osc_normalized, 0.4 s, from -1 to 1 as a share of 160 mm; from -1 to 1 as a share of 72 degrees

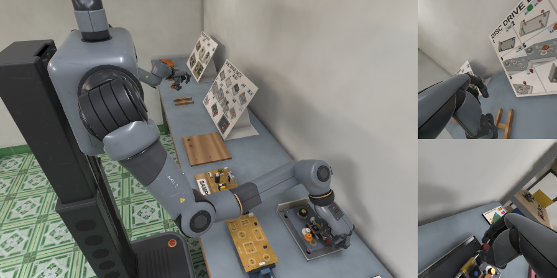R 594 -369 60, 0 0 -100, 35 -94 0, 13, tips 17 32 123, 25 61 124, 6 61 125, -13 40 59. L 359 619 151, 20 28 -94, -74 -59 -33, 20, tips 17 -21 108, 26 -71 109, 6 -44 74, -13 -40 66. Base. Camera 132 -642 714, 23 77 -60, 96 -29 0

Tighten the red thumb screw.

[0.001, -0.004, 0.000, 0.000, 0.000, 0.000, 0.57, -0.001, -0.018, 0.000, 0.001, 0.022, 0.000, 0.000, 0.028, 0.001, 0.000, 0.000, 0.038, 0.000, 0.000, 0.000, 0.000, 0.000, 0.000, 0.58, 0.000, 0.000, 0.000, 0.000, 0.000, 0.000, 0.000, 0.000, 0.000, 0.000, 0.000, 0.000, 0.000, 0.000, 0.000]
